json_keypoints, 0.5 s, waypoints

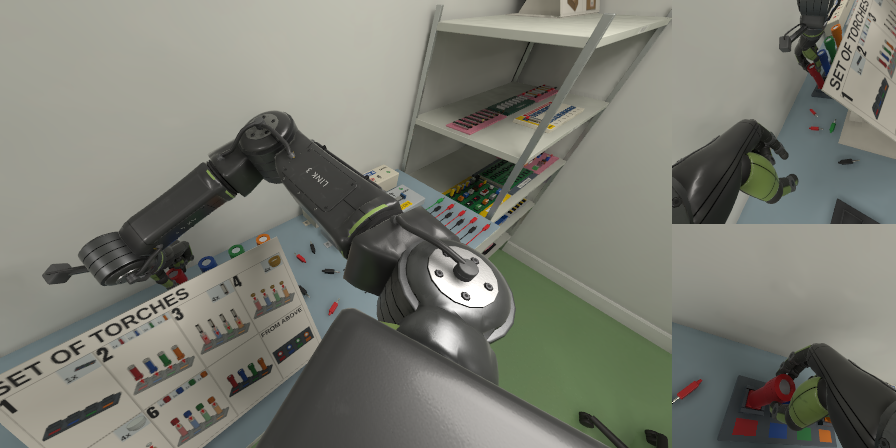R 556 -157 127, 0 -1 -100, 73 -68 0, 30, tips 14 24 124, 24 70 126, 6 68 125, -10 40 58, -21 40 53. L 557 196 231, 0 0 -100, -50 87 0, 13, tips 15 -27 124, 15 -66 125, 7 -44 74, -10 -40 66, -21 -39 60. Base. Head -59 44. Camera 67 -69 618, 37 -62 -70, -86 -51 0
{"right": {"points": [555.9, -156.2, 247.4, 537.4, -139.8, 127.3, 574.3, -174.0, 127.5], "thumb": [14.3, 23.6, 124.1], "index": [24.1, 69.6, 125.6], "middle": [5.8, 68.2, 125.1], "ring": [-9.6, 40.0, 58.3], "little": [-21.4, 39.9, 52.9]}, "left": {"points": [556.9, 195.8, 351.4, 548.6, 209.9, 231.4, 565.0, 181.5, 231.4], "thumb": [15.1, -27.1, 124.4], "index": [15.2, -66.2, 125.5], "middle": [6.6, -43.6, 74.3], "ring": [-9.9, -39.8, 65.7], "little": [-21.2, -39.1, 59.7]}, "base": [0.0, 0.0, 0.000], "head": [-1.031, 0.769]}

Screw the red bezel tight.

{"right": {"points": [555.7, -153.8, 246.9, 558.8, -137.8, 126.8, 551.7, -171.2, 127.0], "thumb": [16.4, 37.8, 120.9], "index": [22.8, 61.6, 124.2], "middle": [5.9, 62.4, 123.5], "ring": [-10.6, 42.6, 57.3], "little": [-21.4, 40.9, 51.9]}, "left": {"points": [557.0, 195.9, 351.3, 548.8, 209.7, 231.3, 565.1, 181.7, 231.3], "thumb": [15.5, -27.3, 124.4], "index": [14.7, -65.7, 125.3], "middle": [6.5, -43.7, 74.3], "ring": [-10.0, -39.9, 65.7], "little": [-20.9, -39.0, 59.7]}, "base": [0.0, -0.5, -0.001], "head": [-1.029, 0.769]}
